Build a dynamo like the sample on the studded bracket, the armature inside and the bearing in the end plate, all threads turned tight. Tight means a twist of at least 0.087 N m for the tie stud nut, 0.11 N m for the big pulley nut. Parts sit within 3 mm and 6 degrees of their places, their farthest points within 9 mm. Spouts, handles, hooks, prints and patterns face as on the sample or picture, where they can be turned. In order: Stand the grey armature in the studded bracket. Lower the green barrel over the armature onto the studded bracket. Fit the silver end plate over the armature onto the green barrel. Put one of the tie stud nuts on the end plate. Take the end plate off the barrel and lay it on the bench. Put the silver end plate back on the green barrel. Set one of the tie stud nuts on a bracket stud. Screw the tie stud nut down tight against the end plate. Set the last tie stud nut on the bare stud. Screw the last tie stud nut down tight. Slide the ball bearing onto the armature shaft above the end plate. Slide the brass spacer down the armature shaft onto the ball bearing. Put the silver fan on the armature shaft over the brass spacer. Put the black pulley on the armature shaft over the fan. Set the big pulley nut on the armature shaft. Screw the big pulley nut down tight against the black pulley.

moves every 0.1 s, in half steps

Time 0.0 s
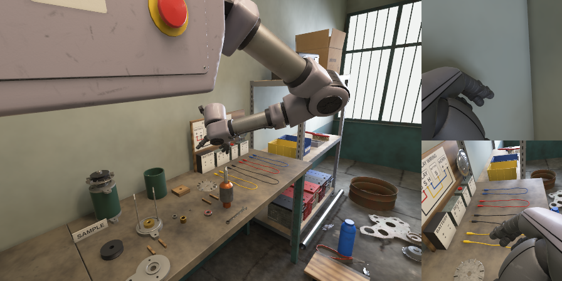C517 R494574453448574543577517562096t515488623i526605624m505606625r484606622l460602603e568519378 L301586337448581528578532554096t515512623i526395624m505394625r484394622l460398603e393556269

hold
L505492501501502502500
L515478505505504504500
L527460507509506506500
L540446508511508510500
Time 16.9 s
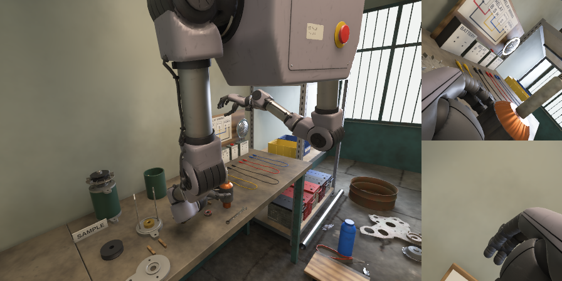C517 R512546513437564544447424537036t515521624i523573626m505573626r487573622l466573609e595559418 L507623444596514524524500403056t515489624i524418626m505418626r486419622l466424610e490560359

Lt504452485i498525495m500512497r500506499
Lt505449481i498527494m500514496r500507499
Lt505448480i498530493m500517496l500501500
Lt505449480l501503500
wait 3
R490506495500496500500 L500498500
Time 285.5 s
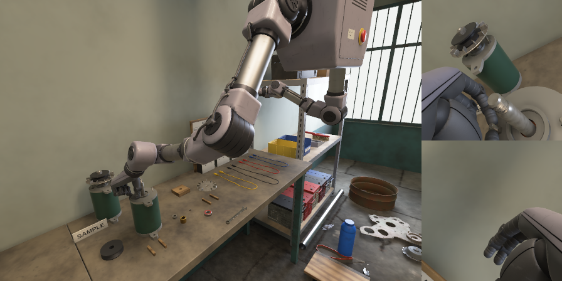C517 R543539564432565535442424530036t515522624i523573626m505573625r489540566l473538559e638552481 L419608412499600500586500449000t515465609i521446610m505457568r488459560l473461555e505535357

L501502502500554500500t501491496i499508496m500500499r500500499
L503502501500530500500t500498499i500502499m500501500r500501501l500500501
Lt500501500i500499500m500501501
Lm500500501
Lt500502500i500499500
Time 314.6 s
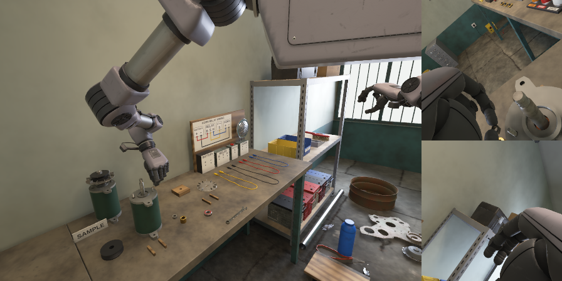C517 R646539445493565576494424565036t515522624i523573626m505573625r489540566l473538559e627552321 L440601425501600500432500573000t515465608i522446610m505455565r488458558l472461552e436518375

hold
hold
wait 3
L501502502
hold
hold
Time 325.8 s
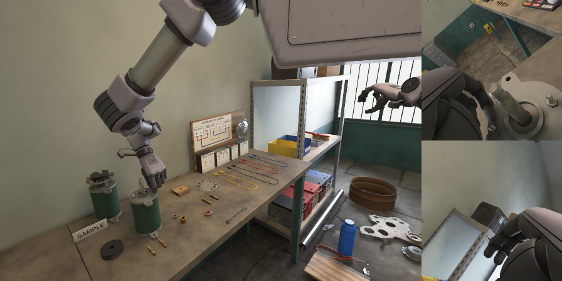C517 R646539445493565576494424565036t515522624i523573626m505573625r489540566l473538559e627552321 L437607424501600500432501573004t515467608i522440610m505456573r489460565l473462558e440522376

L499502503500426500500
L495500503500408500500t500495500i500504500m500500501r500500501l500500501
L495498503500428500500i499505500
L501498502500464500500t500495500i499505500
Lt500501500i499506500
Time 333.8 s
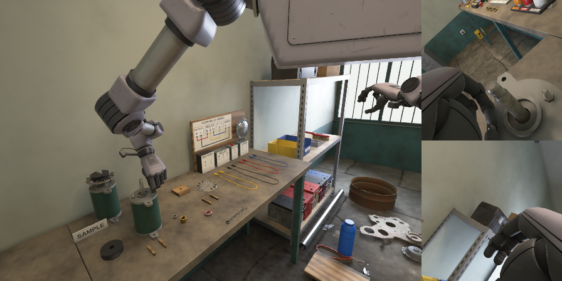C517 R646539446493565576494424565036t515522624i523573626m505573625r489540566l473538559e627552321 L437607423501600501449500586000t515464608i522445609m505456567r488459559l473461554e441523375

L501502497498594501500t501496498i500504498m500500499r500500499l500500499
L502500499498536501500t501500500i500501500m500501501r500500501l500500501
L500502500500470500500t500501500i500499500
L499502503500418500500t500501500
L499502503500386500500t500502500i500498500
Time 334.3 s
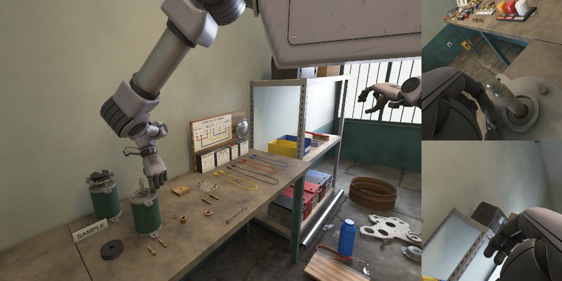C517 R646539445493565576494424565036t515522624i523573626m505573625r489540566l473538559e627552321 L437608423500600500443500582000t515465608i522444609m505457568r488459560l473461555e443526376

L498500504500372500500t500502500i500498500
L498498504500390500500t500499500i500501500m500500506r500501506l500501505
L497498502499424498500t501494498i500505498m500500505r500501505l500501504
L499498503501464497500t501493498m500500502r500500502l500500501
L500500500502490499500t501495499m500500498r500500498l500500498
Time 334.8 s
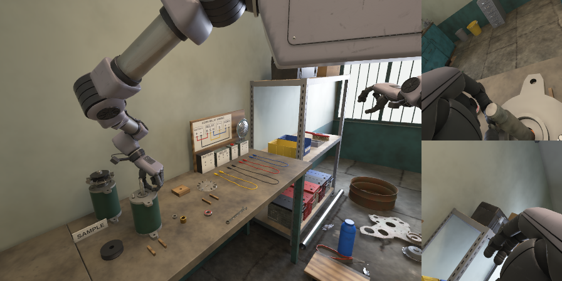C517 R646539445493565576494424565036t515522624i523573626m505573625r489540566l473538559e627552321 L437607424500600500404500528000t515464608i522445609m505457572r489459564l473462558e432513372

L502500499500512500500m500500497r500500497
L502500499500534500500t501495498i500504498l500500498
L502502496500564500500t501494497i500505497m500499498r500499498
L502502496500598500500t501493497i500506497m500499498r500499498l500499498
L501502495500620500500i499507497m500500498
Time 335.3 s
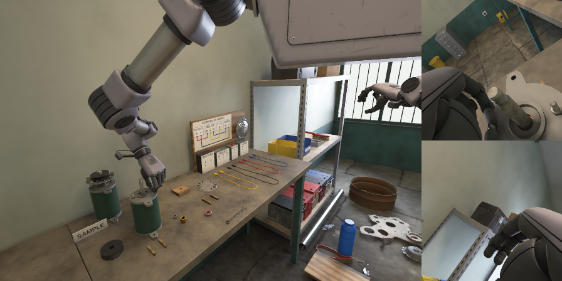C517 R646539446493565576494424565036t515522624i523573626m505573625r489540566l473538559e627552321 L437607424500600501431500572000t515464608i522445609m505456568r488459560l473461555e438520375

L501502495500628500500t502492496i500507496m500500498r500500498
L500502496498594501500t501496498i500504498m500500499r500500499
L501502497498534501500t500500499i500500499m500500501r500500501l500500501
L500502500498470501500t500501500i500499500
L499502503500416500500i500498500
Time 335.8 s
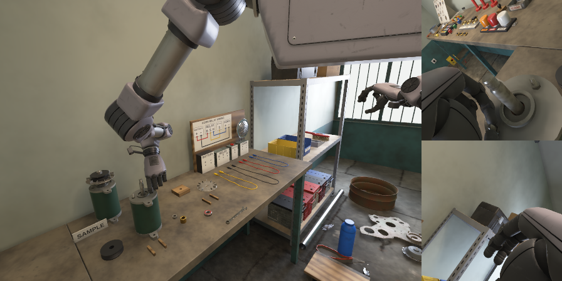C517 R646539445493565576494424565036t515522624i523573626m505573625r489540566l473538559e627552321 L437608423501600500460500592000t515465608i522445609m505456568r488459560l473461555e445528376

L499500503500410500500t500501500
L498498501500448500500t500502500i500498500
L503500501500482500500t500502500i500498500
Li500498500m500500502r500501501l500501501
Li500498500m500500504r500501503l500501503
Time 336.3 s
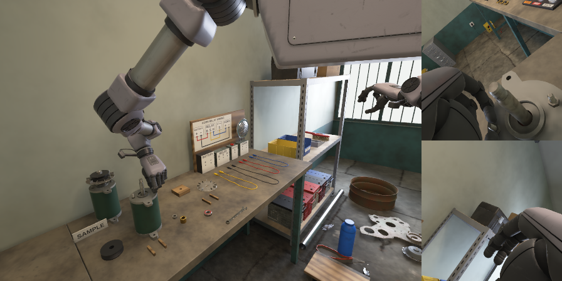C517 R646539445493565576494424565036t515522624i523573626m505573625r489540566l473538559e627552321 L437608423500600500432500574003t515467608i522441609m505456569r489459561l473462556e440522376

L497500499500474500500m500500504r500501504l500501503
L497500502500426500500m500500503l500500503
L495498503500408500500t501496501i500503501m500500503r500500503l500500502
L495498503500430500500t501495501i500504501
L501498502501466497500i500505500m500500501r500500501
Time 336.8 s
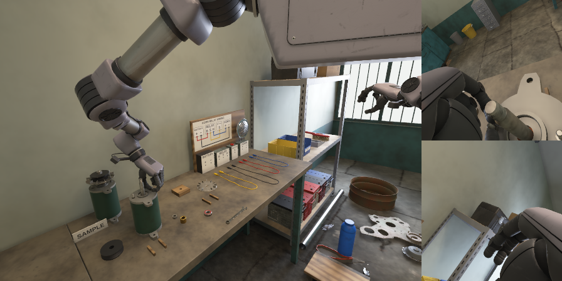C517 R646539445493565576494424565036t515522624i523573626m505573625r489540566l473538559e627552321 L436607424499600500405500530000t515464609i522443610m505456574r489460566l473462559e433514372

L501500502501490497500t500499500i499505500
L502500499502512499500t501497498i500503498m500500499r500500499
L501502497500534500500t501496497i500503497m500500497r500500498l500500498
L501502497500564500500t501495497i500504497r500500497
L502502496500598500500t501494498m500500497r500500497l500500497
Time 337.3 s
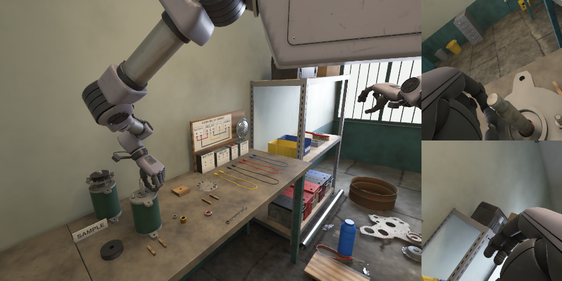C517 R646539446493565576494424565036t515522624i523573626m505573625r489540566l473538559e627552321 L437607424501600500418500557000t515464608i522444609m505456572r489460564l473462558e435517374

L501502495501620502500t501494498i500506498m500500497r500500497
L501502495499626503500t501493497m500500497r500499498l500500498
L500500496498596501500t501497499i500503499m500500499l500500499
L501500497498534501500t501500500i500500499m500500502r500500502l500500501
L500502500500468500500t500501500i500499500r500501502
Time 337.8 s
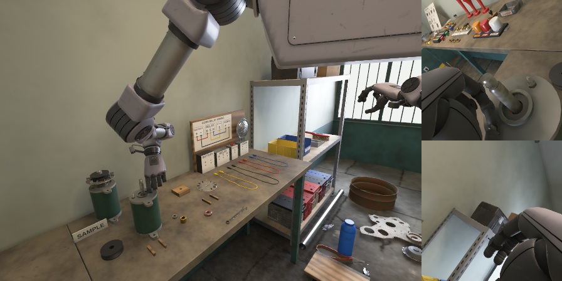C517 R646539446493565576494424565036t515522624i523573626m505573625r489540566l473538559e627552321 L437607423500600500473500596000t515464609i522445609m505456570r489459562l473462556e446529375

L498502501500416500500i500498500
L498502504500386500500t500501500i500498500
L498500504500372500500t500502500i500498500
L498498504499392498500t501499500i500504500m500500503r500500503l500500503
L497498502499428498500
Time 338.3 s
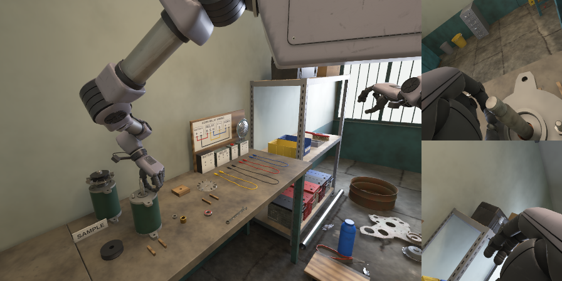C517 R646539445493565576494424565036t515522624i523573626m505573625r489540566l473538559e627552321 L437607424500600499407500537000t515465609i522444610m505456573r489460565l473462559e435516373

L499498503502462499500t500499500i499505500
L499500503502488499500t500497498i500502498
L498500501502512499500t501495497i500503497m500500498r500500498l500500498
L500500500500536500500t501495498m500500497r500500497
L501500497500564500500i500504498m500500497r500500497l500500497
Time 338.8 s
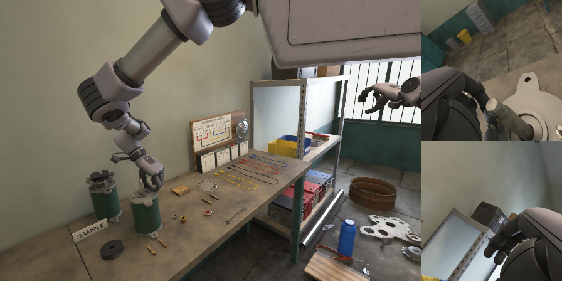C517 R646539445493565576494424565036t515522624i523573626m505573625r489540566l473538559e627552321 L437607424500600500410500543000t515464608i522444609m505456572r489460564l473462558e434515372

L502502496500596500500i500505498m500500497r500500497
L501502495500616500500t501495498i500506497m500500497r500500497l500500498
L501502495501624502500t501494498m500500497r500500497l500500498
L501500497498594501500t501497499i500503499m500500499r500500499l500500499
L501500497498534501500t501500500i500499500m500500502r500500502l500500501
